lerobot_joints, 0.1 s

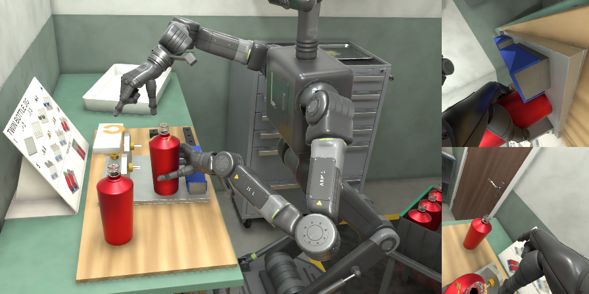R joints 109 16 -84 96 65 -69 58, 523 79 286, 18 10 -98, 86 47 21, 72, tips 15 -12 123, 15 106 124, 6 44 74, -10 40 66, -22 39 59. L joints 26 47 -46 132 21 -33 -52, 452 74 97, 95 -13 -30, 14 99 3, 70, tips 16 -3 125, 21 -90 128, 5 -86 126, -12 -89 122, -28 -101 104. Torso joints 248. Base. Camera 554 1194 762, -21 -86 -46, -98 21 5
{"right_j1.pos": 109.3, "right_j2.pos": 16.4, "right_j3.pos": -84.3, "right_j4.pos": 96.3, "right_j5.pos": 65.1, "right_j6.pos": -68.7, "right_j7.pos": 57.8, "right_grip.pos": 75, "right_thumb_x.pos": 15.1, "right_thumb_y.pos": -12.4, "right_thumb_z.pos": 122.9, "right_index_x.pos": 15.2, "right_index_y.pos": 106.0, "right_index_z.pos": 123.6, "right_middle_x.pos": 6.4, "right_middle_y.pos": 43.6, "right_middle_z.pos": 74.1, "right_ring_x.pos": -9.7, "right_ring_y.pos": 40.1, "right_ring_z.pos": 66.1, "right_little_x.pos": -21.7, "right_little_y.pos": 38.9, "right_little_z.pos": 59.3, "left_j1.pos": 25.9, "left_j2.pos": 47.2, "left_j3.pos": -45.8, "left_j4.pos": 131.7, "left_j5.pos": 21.2, "left_j6.pos": -32.7, "left_j7.pos": -52.4, "left_grip.pos": 72, "left_thumb_x.pos": 16.1, "left_thumb_y.pos": -3.2, "left_thumb_z.pos": 125.3, "left_index_x.pos": 21.3, "left_index_y.pos": -89.7, "left_index_z.pos": 127.9, "left_middle_x.pos": 4.5, "left_middle_y.pos": -85.7, "left_middle_z.pos": 126.0, "left_ring_x.pos": -12.2, "left_ring_y.pos": -88.8, "left_ring_z.pos": 122.0, "left_little_x.pos": -28.1, "left_little_y.pos": -101.0, "left_little_z.pos": 104.2, "t1.pos": 248.4, "forward.pos": 0.0, "left.pos": 0.0, "turn_left.pos": 0.0}

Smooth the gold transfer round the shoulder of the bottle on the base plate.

{"right_j1.pos": 109.3, "right_j2.pos": 16.4, "right_j3.pos": -84.3, "right_j4.pos": 96.3, "right_j5.pos": 65.1, "right_j6.pos": -68.8, "right_j7.pos": 57.7, "right_grip.pos": 75, "right_thumb_x.pos": 15.2, "right_thumb_y.pos": -12.4, "right_thumb_z.pos": 123.2, "right_index_x.pos": 15.5, "right_index_y.pos": 106.4, "right_index_z.pos": 123.2, "right_middle_x.pos": 6.4, "right_middle_y.pos": 43.7, "right_middle_z.pos": 74.1, "right_ring_x.pos": -9.7, "right_ring_y.pos": 40.1, "right_ring_z.pos": 66.2, "right_little_x.pos": -21.5, "right_little_y.pos": 38.8, "right_little_z.pos": 59.3, "left_j1.pos": 25.9, "left_j2.pos": 47.3, "left_j3.pos": -45.8, "left_j4.pos": 131.7, "left_j5.pos": 21.3, "left_j6.pos": -32.8, "left_j7.pos": -52.3, "left_grip.pos": 57, "left_thumb_x.pos": 15.1, "left_thumb_y.pos": -53.6, "left_thumb_z.pos": 116.2, "left_index_x.pos": 20.3, "left_index_y.pos": -67.3, "left_index_z.pos": 128.0, "left_middle_x.pos": 4.5, "left_middle_y.pos": -64.2, "left_middle_z.pos": 120.2, "left_ring_x.pos": -12.2, "left_ring_y.pos": -81.8, "left_ring_z.pos": 121.0, "left_little_x.pos": -27.6, "left_little_y.pos": -99.0, "left_little_z.pos": 105.2, "t1.pos": 248.4, "forward.pos": 0.0, "left.pos": 0.0, "turn_left.pos": 0.0}
